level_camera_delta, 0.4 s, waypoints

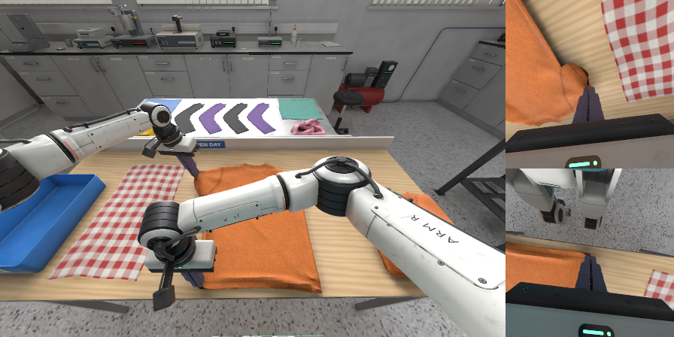R -143 518 98, 1 99 -11, -100 1 0, 3. L -227 483 449, 15 98 8, -96 13 23, 2. Base. Head 0 46. Camera 551, 0 72 70, 100 0 0

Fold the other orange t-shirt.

R501498500500500500501 L501494501501503499501 B500500500
